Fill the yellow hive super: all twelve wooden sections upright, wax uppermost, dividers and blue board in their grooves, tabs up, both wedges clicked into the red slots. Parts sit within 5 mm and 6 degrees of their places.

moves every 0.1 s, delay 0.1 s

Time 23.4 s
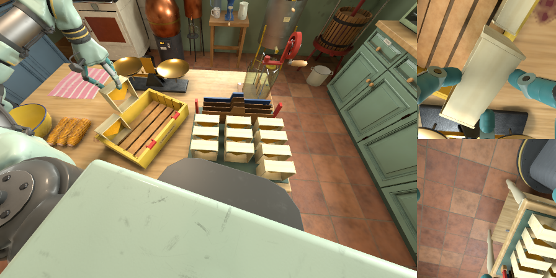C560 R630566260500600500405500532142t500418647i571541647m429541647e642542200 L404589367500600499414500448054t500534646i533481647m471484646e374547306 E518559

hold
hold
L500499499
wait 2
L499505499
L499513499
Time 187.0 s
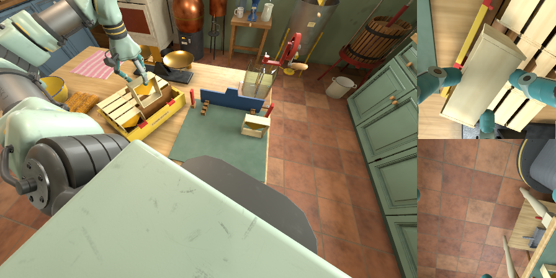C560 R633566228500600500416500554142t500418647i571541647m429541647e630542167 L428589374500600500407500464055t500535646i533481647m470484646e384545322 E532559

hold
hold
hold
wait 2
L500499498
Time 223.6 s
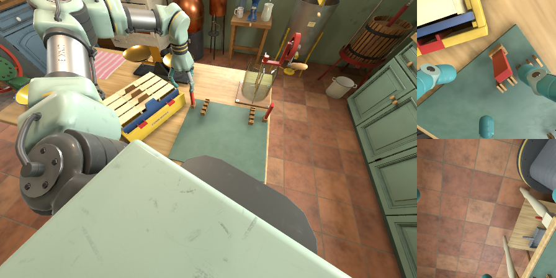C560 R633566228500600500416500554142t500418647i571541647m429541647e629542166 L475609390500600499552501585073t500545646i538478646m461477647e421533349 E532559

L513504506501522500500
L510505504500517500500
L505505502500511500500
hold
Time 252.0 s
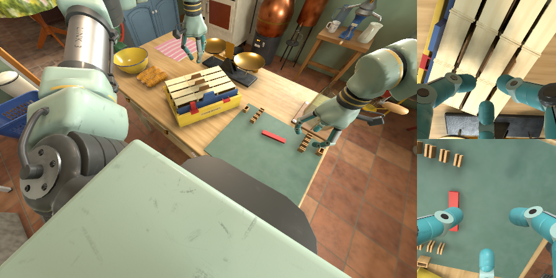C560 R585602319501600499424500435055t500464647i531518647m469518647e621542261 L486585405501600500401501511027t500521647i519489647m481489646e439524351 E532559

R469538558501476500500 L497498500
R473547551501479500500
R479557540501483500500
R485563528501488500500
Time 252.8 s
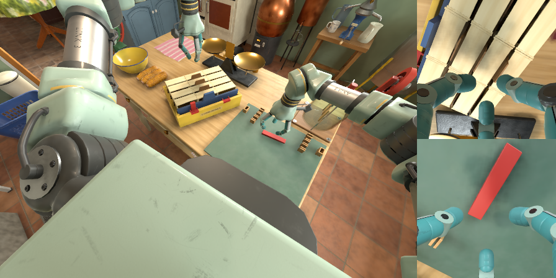C560 R572631342500600499449500414056t500464647i531518647m469518647e602560279 L485585406500600500400500508027t500521647i519489647m481489646e438524351 E532559

hold
hold
hold
hold
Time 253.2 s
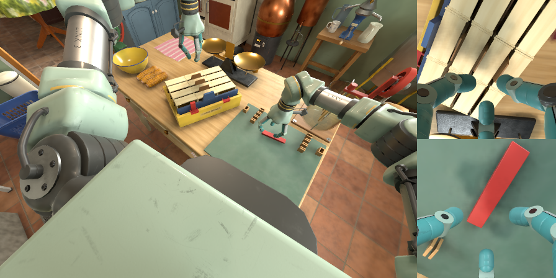C560 R572634342501600500449500414056t500464647i531518647m469518647e602561279 L484585406501600500400501509027t500521647i519489647m481489646e438524351 E532559

hold
hold
R501499498 L501498498
R502499498 L502498497
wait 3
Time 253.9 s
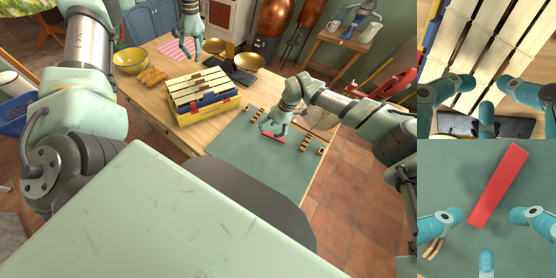C560 R573634342501600500449500414056t500464647i531518647m469518647e602561279 L485585406500600500400500509027t500521647i519489647m481489646e439524351 E532559

hold
R501505497501499500500
R501512496
R501518496501499501500
R501520497
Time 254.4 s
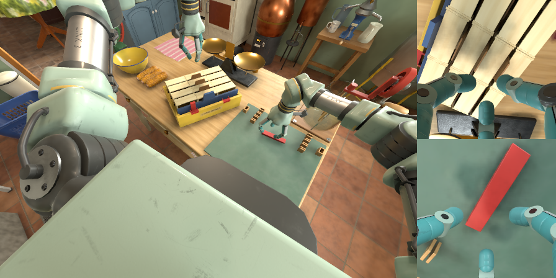C560 R573637342500600501450501413056t500464647i531518647m469518647e602563279 L485585406501600500400501509027t500521647i519489647m481489646e439524351 E532559

R501520498
R500519498
R500513498501500500500
hold
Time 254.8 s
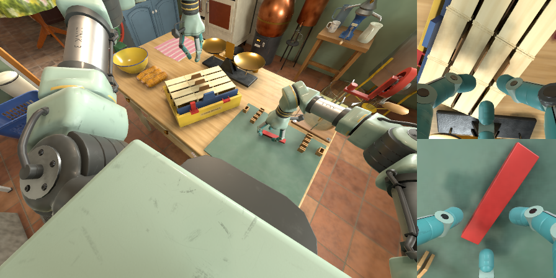C560 R573643342500600501450501413056t500464647i531518647m469518647e601567278 L485585406500600500400500509027t500521647i519489647m481489646e439524351 E532559

hold
hold
hold
Rt500504500i496498500m504498500
Rt500512500i489494500m511494500
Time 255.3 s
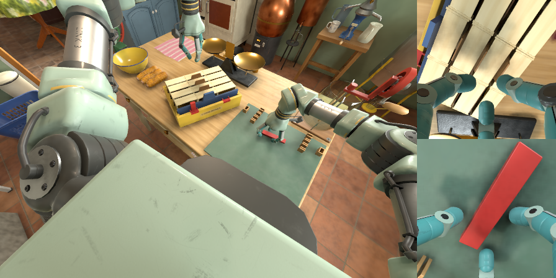C560 R573644342500600501450501413054t500465647i530517647m470518647e602567278 L485585406500600500400500509027t500521647i519489647m481489646e439524351 E532559

Rt500512500i489494500m511494500
Rt500512500i489494500m511494500
Rt500503499i496497498m504497498
Rt500505497i494496496m506496496
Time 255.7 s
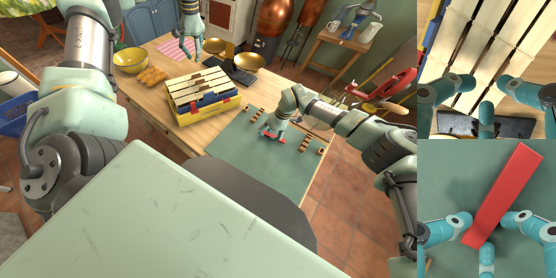C560 R573644342500600501450501413031t500476647i520512647m480513647e602567278 L485585406500600500400500509027t500521647i519489647m481489646e439524351 E532559

Rt500508496i492494495m509493495
R500499499m506494497
R500497499t500510497i496494498
R500486499t500509497i496495498m504495498
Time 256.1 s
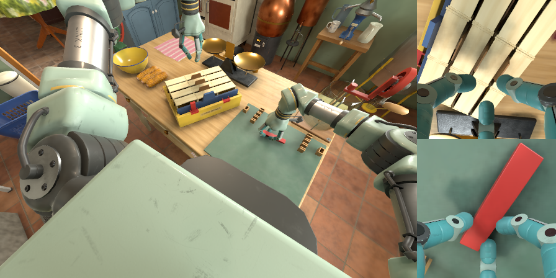C560 R573644342500600501450501413024t500475646i514511644m486511644e601567278 L485585406500600500400500509027t500521647i519489647m481489646e439524351 E532559

R500472499
R499453500501500501500
R496439501502501502500
R491430505506502506500
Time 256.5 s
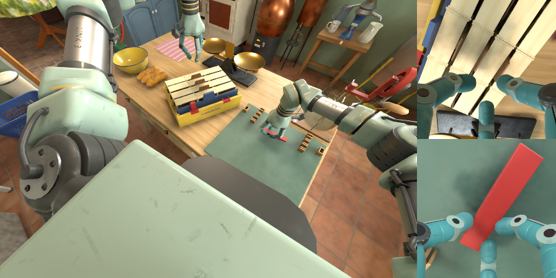C560 R573636342499600502450501413024t500476646i514511644m486511644e603561278 L485585406500600500400500509027t500521647i519489647m481489646e439524351 E532559

R486430509509504509500
R481438514513505513500
R477448517515506515500
R475460518517507516500
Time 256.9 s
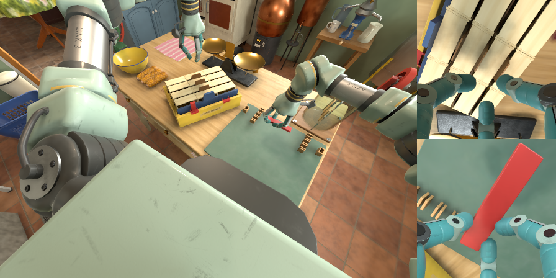C560 R569616346491599511446505416024t500475646i514511644m486511644e607553276 L485585406501600500400501509027t500521647i519489647m481489646e439524351 E532559

R474469519518508516500e506519493
R474477519518508517500
R474482520518507517500
R474486520518507517500
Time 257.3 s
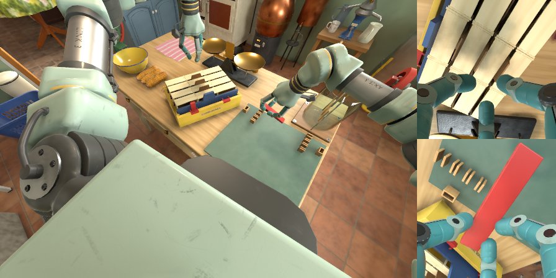C560 R560607352476592530439510421024t500475646i514511644m486511644e609559273 L485585406500600500400500509027t500521647i519489647m481489646e439524351 E532559

R474489520518507517500
R474492520518508517500
R474494520518508517500
R473495520519508517500
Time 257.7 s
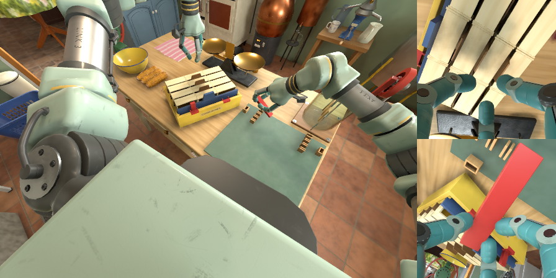C560 R552604360464580548431512428024t500475646i514511644m486511644e609570271 L485585406501600500400501509027t500521647i519489647m481489646e439524351 E532559

R473496520519507517500
R473496520519507517500
R473496520518507517500
R473496520518508517500
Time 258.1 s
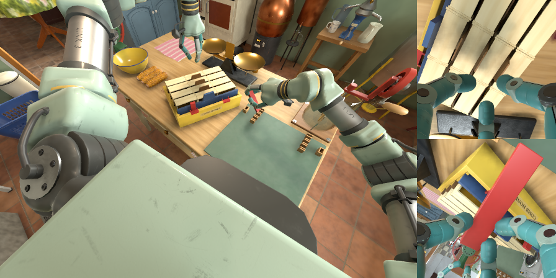C560 R542603368455560567423512437024t500475646i514511644m486511644e604583269 L485585406500600500400500509027t500521647i519489647m481489646e439524351 E532559

R473497520518508517500
R472497520519508517500
R473497520519508517500
R473497520519507517500
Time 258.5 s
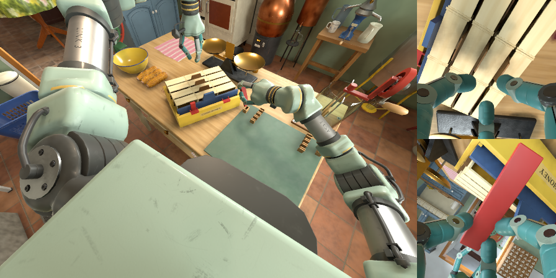C560 R535601374452541578417510445024t500475646i514511644m486511644e594598268 L485585406501600500400501509027t500521647i519489647m481489646e439524351 E532559

R473496520518507517500
R472497520518507517500
R473497519517508516500e447530499
R477498516515507514500e454522500
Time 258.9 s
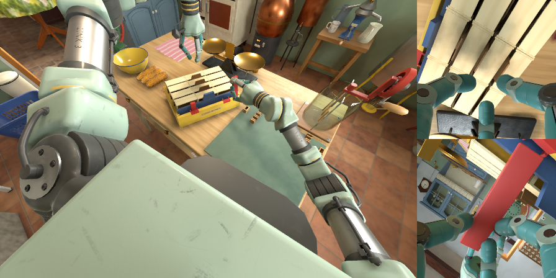C560 R527600381453517587413504452024t500475646i514511644m486511644e579610267 L485585406500600500400500509027t500521647i519489647m481489646e439524351 E532559

R483498512512506511500
R490500506
R495502502
R498503499 L501498498
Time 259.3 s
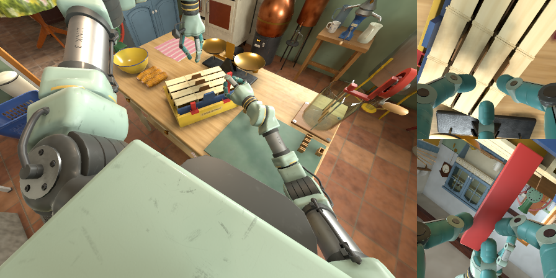C560 R522600385457501590410500457024t500475646i514511644m486511644e571614267 L485585406501600500400501509027t500521647i519489647m481489646e439524351 E532559

hold
hold
hold
hold
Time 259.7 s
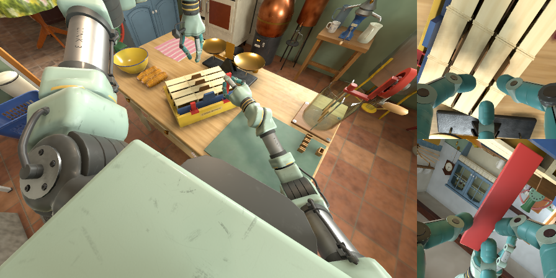C560 R522601385458501591409500458024t500475646i514511644m486511644e570614266 L485585406500600500400500509027t500521647i519489647m481489646e439524351 E532559

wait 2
R500501499500502500500
R501504500500504500500
R500508501
R500510501
R500512501e494502501
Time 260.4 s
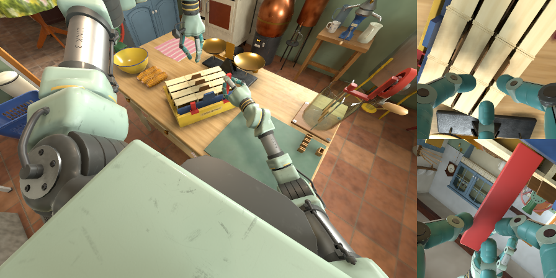C560 R522603386460501592408500460024t500475646i514511644m486511644e567616266 L485585406500600500400500509027t500521647i519489647m481489646e439524351 E532559

R500513500e495501501
R500515499
R500516499
R500518498
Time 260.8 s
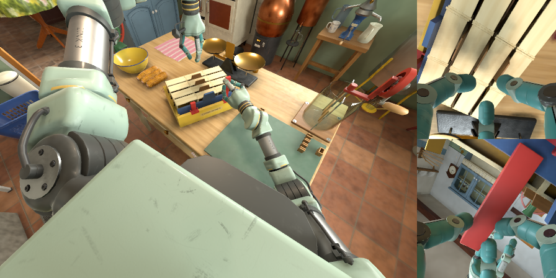C560 R522607386461501592408500461024t500475646i514511644m486511644e565617265 L485585406500600500400500509027t500521647i519489647m481489646e439524351 E532559

R500520497
R500519497
R500518497
R500515498
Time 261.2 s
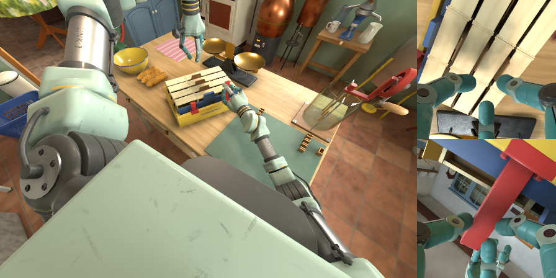C560 R522614386461501592408500461024t500475646i514511644m486511644e566617264 L485585406500600500400500509027t500521647i519489647m481489646e439524351 E532559

R501511498
R501506498
hold
R500500498
